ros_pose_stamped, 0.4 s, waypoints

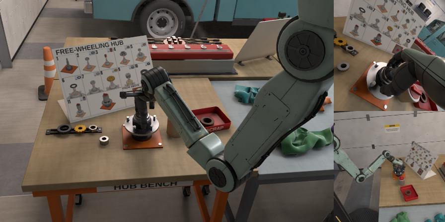R 627 -61 92, 1 0 -100, 84 -54 1, 66, tips 20 13 149, 31 99 150, 8 98 151, -14 52 68. Camera -103 557 774, 58 -59 -56, -68 -73 7
pose: {position: {x: 0.6270, y: -0.0615, z: 0.0917}, orientation: {x: 0.878, y: 0.478, z: 0.002, w: 0.002}}
gripper: {position: 0.0665}
thumb: {thumb_x: 0.0200, thumb_y: 0.0127, thumb_z: 0.1491}
index: {index_x: 0.0313, index_y: 0.0986, index_z: 0.1501}
middle: {middle_x: 0.0079, middle_y: 0.0980, middle_z: 0.1505}
ring: {ring_x: -0.0136, ring_y: 0.0521, ring_z: 0.0678}

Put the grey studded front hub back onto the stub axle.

pose: {position: {x: 0.6239, y: -0.0597, z: 0.0925}, orientation: {x: 0.880, y: 0.474, z: -0.002, w: 0.002}}
gripper: {position: 0.0724}
thumb: {thumb_x: 0.0199, thumb_y: 0.0088, thumb_z: 0.1489}
index: {index_x: 0.0314, index_y: 0.1041, index_z: 0.1501}
middle: {middle_x: 0.0080, middle_y: 0.1037, middle_z: 0.1503}
ring: {ring_x: -0.0136, ring_y: 0.0511, ring_z: 0.0693}
